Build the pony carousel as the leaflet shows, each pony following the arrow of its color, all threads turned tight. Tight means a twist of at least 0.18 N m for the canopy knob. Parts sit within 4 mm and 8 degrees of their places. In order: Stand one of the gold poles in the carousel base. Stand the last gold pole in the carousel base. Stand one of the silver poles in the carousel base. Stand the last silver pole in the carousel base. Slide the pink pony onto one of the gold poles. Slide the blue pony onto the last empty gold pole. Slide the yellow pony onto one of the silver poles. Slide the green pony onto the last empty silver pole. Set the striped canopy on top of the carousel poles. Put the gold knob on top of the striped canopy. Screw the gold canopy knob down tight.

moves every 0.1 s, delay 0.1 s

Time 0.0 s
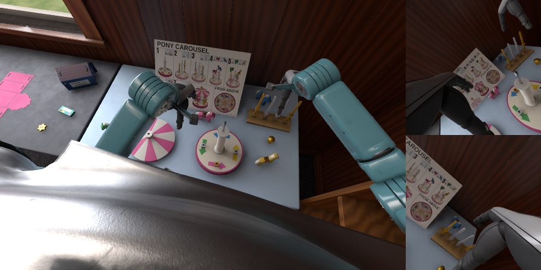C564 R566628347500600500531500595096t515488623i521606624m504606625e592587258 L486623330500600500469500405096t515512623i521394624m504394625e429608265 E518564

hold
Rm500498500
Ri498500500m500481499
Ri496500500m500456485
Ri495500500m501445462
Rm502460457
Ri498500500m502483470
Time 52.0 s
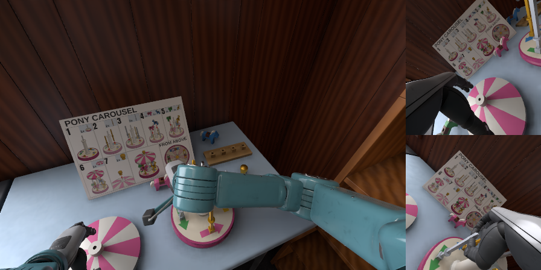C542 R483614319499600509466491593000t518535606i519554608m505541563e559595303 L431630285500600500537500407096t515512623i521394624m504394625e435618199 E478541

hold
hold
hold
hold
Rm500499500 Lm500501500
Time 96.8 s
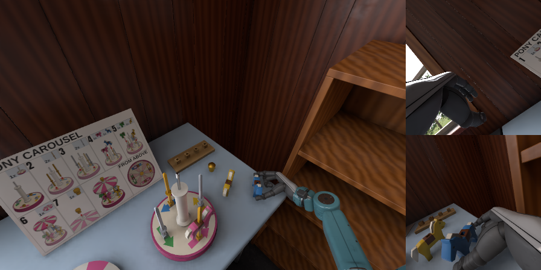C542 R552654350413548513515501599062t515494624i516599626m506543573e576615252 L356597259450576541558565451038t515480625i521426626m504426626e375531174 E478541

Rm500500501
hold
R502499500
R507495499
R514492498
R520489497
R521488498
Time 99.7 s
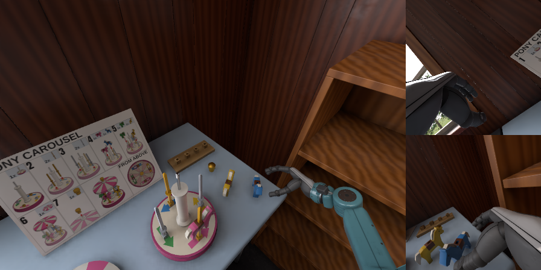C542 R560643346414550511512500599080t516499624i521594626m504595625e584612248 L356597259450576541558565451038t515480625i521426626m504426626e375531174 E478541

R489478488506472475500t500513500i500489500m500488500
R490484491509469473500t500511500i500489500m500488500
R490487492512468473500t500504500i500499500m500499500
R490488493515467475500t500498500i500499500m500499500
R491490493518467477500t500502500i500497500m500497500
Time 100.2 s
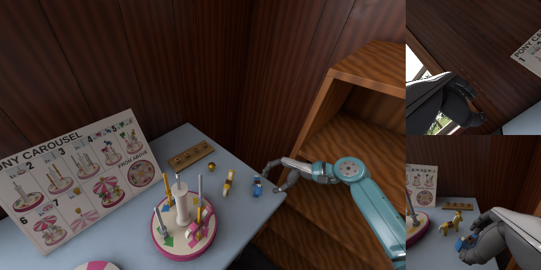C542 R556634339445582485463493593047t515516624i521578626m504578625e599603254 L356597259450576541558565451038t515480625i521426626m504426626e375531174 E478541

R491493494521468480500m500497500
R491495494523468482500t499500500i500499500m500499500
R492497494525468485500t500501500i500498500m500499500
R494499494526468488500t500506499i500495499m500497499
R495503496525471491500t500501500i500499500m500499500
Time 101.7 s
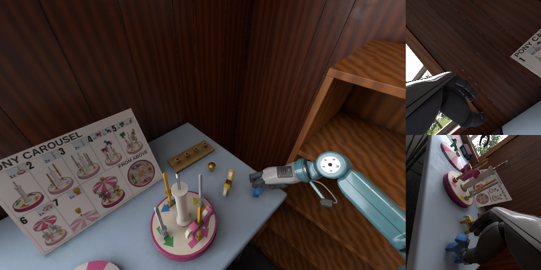C542 R550638338489594531402486509042t515518624i521575626m504575625e605598259 L356597259450576541558565451038t515480625i521426626m504426626e375530174 E478541

R497525508
R498519506
R499510503
hold
hold
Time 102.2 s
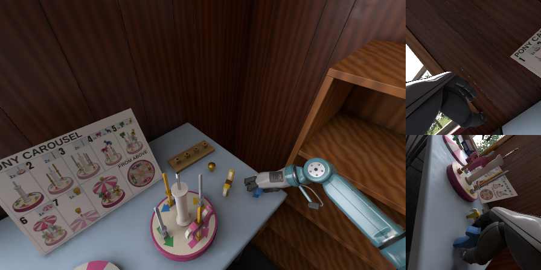C542 R549649342489595531402486510042t515518624i521575626m504575625e601601261 L356597259450576541558565451038t515480625i521426626m504426626e375530174 E478541

hold
Rt500505500i500494500m500495500
hold
Ri500494499m500495500
Rt500503500i500494499m500495500
Rt500503500i500495500m500495500
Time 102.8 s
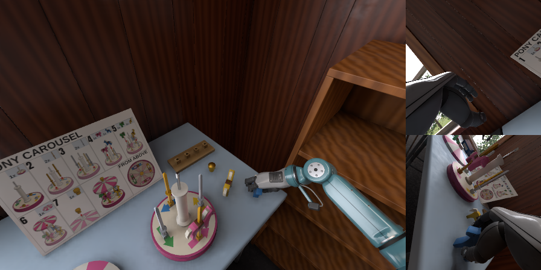C542 R549649342489595531402486510033t515522624i521569625m504570625e601601261 L356597259450576541558565451038t515480625i521426626m504426626e375530174 E478541

Rt500503500m500495500
Rt500503500i500496500m500495500
Rt500504500i500495500m500495500
Ri500495500m500495500
Rt500504500i500495500m500495500
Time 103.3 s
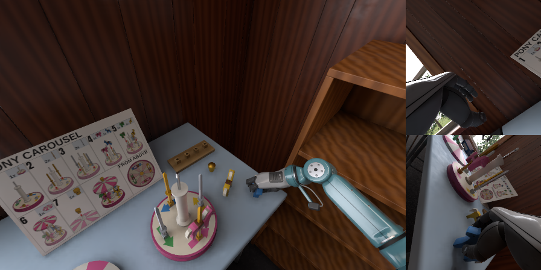C542 R549649342489595531402486510021t516526624i521562625m504562625e601601261 L356597259450576541558565451038t515480625i521426626m504426626e375530174 E478541

Rt499500500i500499500m499500500
Rt500506499i500497499m500499499
Rt501512497i499494497m500497498
Rt502516496i499491497m501495498
R499496500i499491497
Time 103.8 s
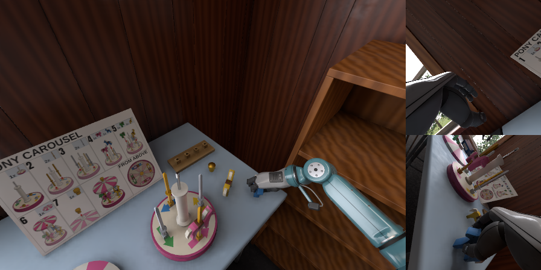C542 R549649342489595531402486510017t515528624i521559625m504560625e601601261 L356597259450576541558565451038t515480625i521426626m504426626e375530174 E478541

R499487500t501515496i500490497m500494498
R494475502500501500500
R484465503500502500500
R471459504500504500500
R459455504500507500500e487505518
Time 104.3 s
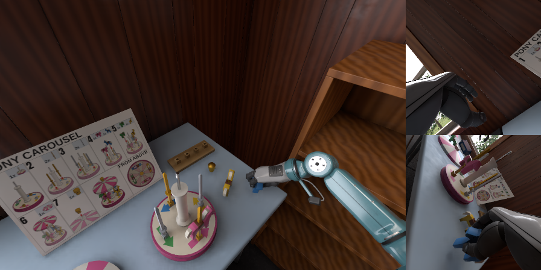C542 R546640343490595531402486511015t516529624i521559625m504559625e602600263 L356597259450576541558565451038t515480625i521426626m504426626e375530174 E478541

R451454503500510500500e478509523
R448455501500512500500e470511527
R446456498500513501500e462512530
R445458496500514501500e453511532
R444460493500515501500e445508533
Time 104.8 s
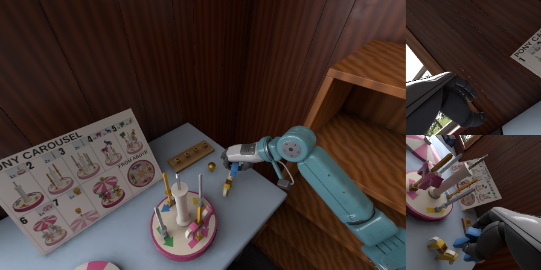C542 R522617344496595532405486528015t515529624i521559625m504559625e590604276 L356597259450576541558565451038t515480625i521426626m504426626e375531174 E478541

R443461491500516501500e437504532
R442463488501516500500e431499529
R442465484501517500500e428492526
R443469480500516500500e438481529
R444474477500516500500e449470533
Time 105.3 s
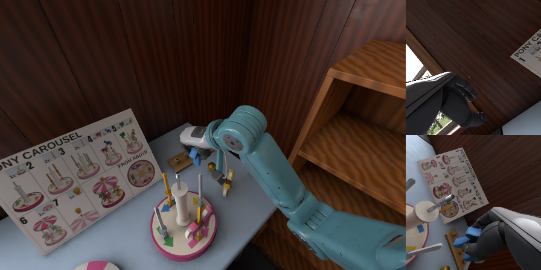C542 R492597338505594533417486554015t515529624i521559625m504559625e557605292 L356597259450576541558565451038t515480625i521426626m504426626e375531174 E478541

R451484476500513500500e460468528
R460497477500510501500e470475518
R472510482500506501500e485486509
R485520489e499497502
R494523496e507505497
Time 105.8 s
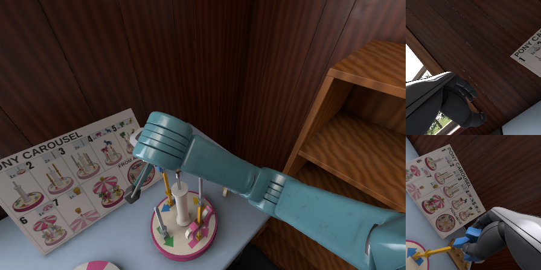C542 R469591327512594531430486570015t515529624i521559625m504559625e538592304 L356597259450576541558565451038t515480625i521426626m504426626e375530174 E478541

R499521499e508508495
R500514500e506505496
hold
hold
hold
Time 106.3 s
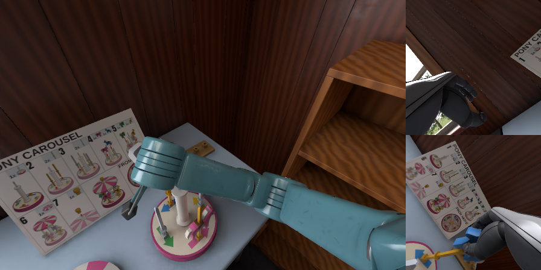C542 R467600326512594531431485570015t515529624i521559625m504559625e541594302 L356597259450576541558565451038t515480625i521426626m504426626e375530174 E478541

R500501500499501499500
R500504500499501498500
R500505500499502497500
R500506500499502498500
R500505500499501499500
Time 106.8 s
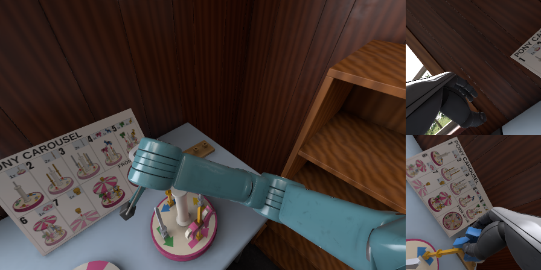C542 R468601326515594529432488572015t515529624i521559625m504559625e540594302 L356597259450576541558565451038t515480625i521426626m504426626e375530174 E478541

R500506500
R500506500
R500506500
R500506500
R500506500
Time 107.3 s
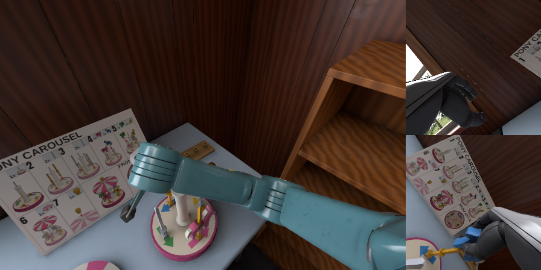C542 R468605326516595529432489572015t515529624i521559625m504559625e541595301 L356597259450576541558565451038t515480625i521426626m504426626e375530174 E478541

R500506500
R500506500
R500505500
R500503500
hold
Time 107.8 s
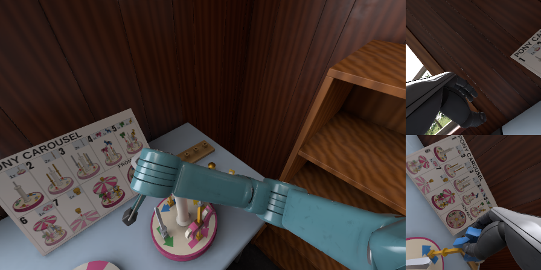C542 R468607326516595529432489572015t515529624i521559625m504559625e542597300 L356597259450576541558565451038t515480625i521426626m504426626e375530174 E478541

hold
R500501500
R500507500
R500515501
R501525501
R501531501
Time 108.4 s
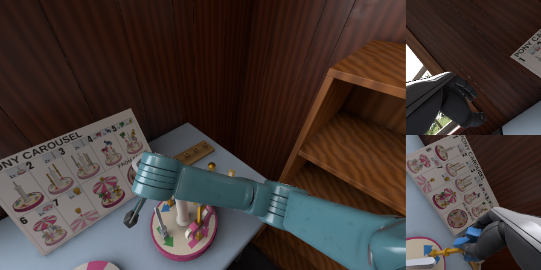C542 R468611326516595528432489573015t515529624i521559625m504559625e543598299 L356597259450576541558565451038t515480625i521426626m504426626e375530174 E478541

R500533501
R500531501
R500524500
R501515500
R500507500
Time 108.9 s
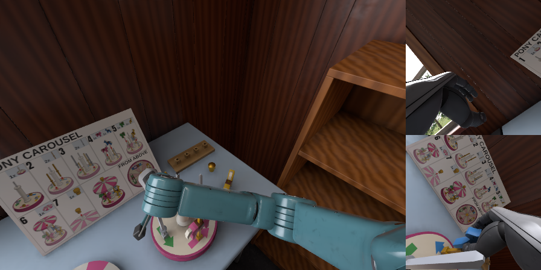C542 R468626326516595529432489573015t515529624i521559625m504559625e547602295 L356597259450576541558565451038t515480625i521426626m504426626e375530174 E478541

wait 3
Rt500508498i499495498m500498499
Rt500501500i500499500m500499500
Rt500499500i500501500m500501500
Rt500499500i500502500m500502500
Rt500498500i500502500m500503500
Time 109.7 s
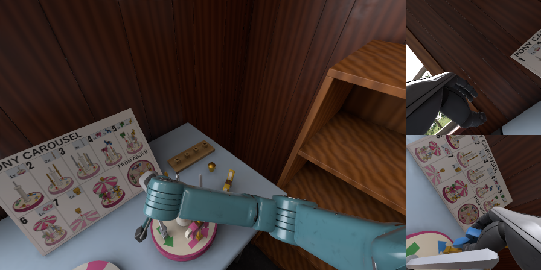C542 R468628326516595529432489572018t515527625i521560625m504560625e548603294 L356597259450576541558565451038t515480625i521426626m504426626e375530174 E478541

Rt500498500i500503500m500503500
Rt500492500i500510500m500510500
Rt500490500i500513500m500513500
Rt500494500i500511500
hold
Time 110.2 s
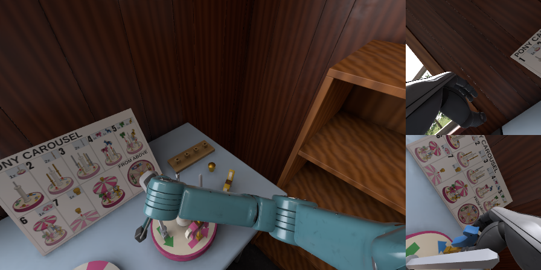C542 R468628326516595529432489572039t515519625i521572625m504573625e548603294 L356597259450576541558565451038t515480625i521426626m504426626e375530174 E478541

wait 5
R500499500
hold
hold
R499495498
R498488495e496496505
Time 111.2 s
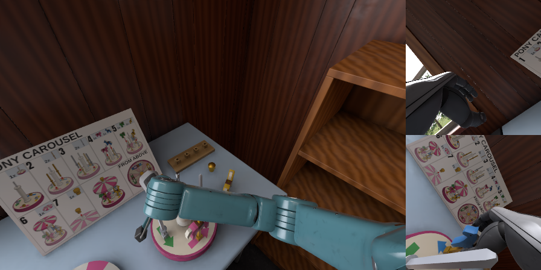C542 R468628326516595529432489572043t515518625i521575625m504576625e548603294 L356597259450576541558565451038t515480625i521426626m504426626e375530174 E478541

R497480493
R497474492
R497469492
R496466495
R499464505498498501500
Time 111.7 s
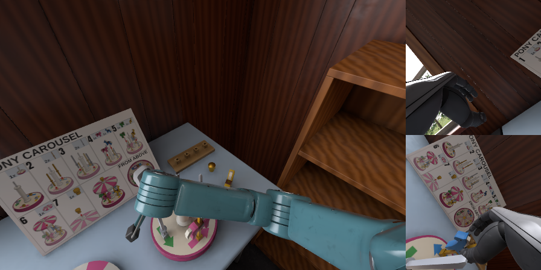C542 R466617323515595529432489572043t515518625i521575625m504576625e544600297 L356597259450576541558565451038t515480625i521426626m504426626e375530174 E478541

R506464520495496503500e505480522
R518470535491493505500e526477528
R530478544488490508500e543481523
R542488547486489509500
R552497547485488509500
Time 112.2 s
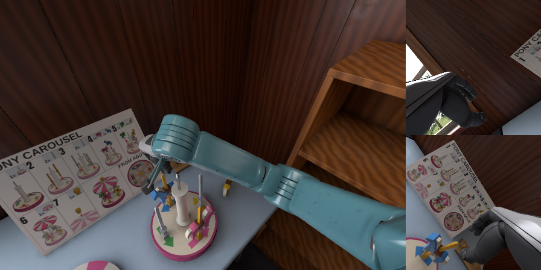C542 R472601335506598519426492567043t515518625i521575625m504576625e551591306 L356597259450576541558565451038t515480625i521426626m504426626e375530174 E478541

R559505544484488508500
R562512539485488507500
R563520533486489506500
R562527527486490505500
R558536520487491504500
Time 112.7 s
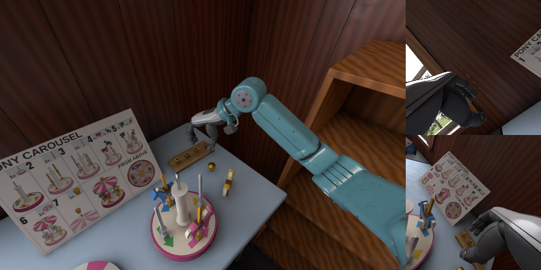C542 R502604355492599492414497551043t515518625i521575625m504576625e577587306 L356597259450576541558565451038t515480625i521426626m504426626e375531174 E478541

R552545512490492503500
R541548505493494502500
R526547498495496501500
R512539495497498500500
R504528494
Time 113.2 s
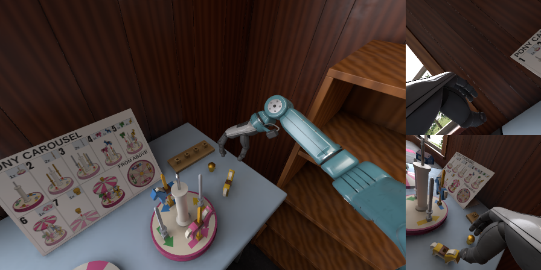C542 R526626360488596474409499541043t515518625i521575625m504576625e585588301 L356597259450576541558565451038t515480625i521426626m504426626e375530174 E478541

R500516496
R499507498
hold
hold
R499508497
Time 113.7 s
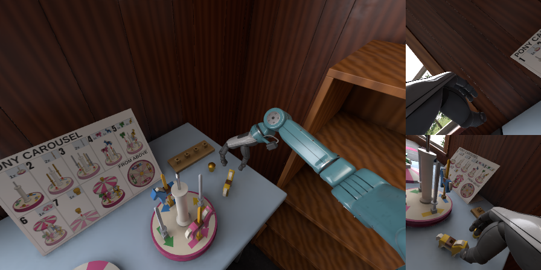C542 R527634358488596473408500540043t515518625i521575625m504576625e584590300 L356597259450576541558565451038t515480625i521426626m504426626e375531174 E478541

R498518494
R497526491
R497528491
R497526492
R498519494
